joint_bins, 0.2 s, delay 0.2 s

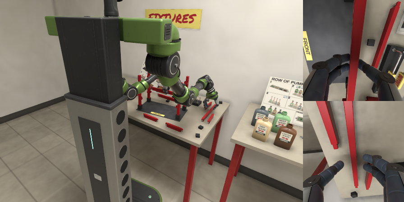R joints 9 40 58 -39 -87 -87, 723 -389 806, 20 -1 -98, 16 99 3, 40, tips 0 -30 146, 12 28 146, -12 28 147. L joints -24 35 78 -14 -71 -162, 694 -22 878, 7 1 -100, 99 -9 7, 10, tips 0 13 145, 12 -14 146, -12 -14 146. Torso joints 542. Base. Camera -633 -518 1477, 81 39 -44, 44 -90 1

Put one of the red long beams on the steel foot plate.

128 128 128 128 128 128 81 128 128 128 128 128 128 128 128 128 126 126 130 122 126 134 0 128 128 128 128 128 128 128 128 128 128 128 128 128
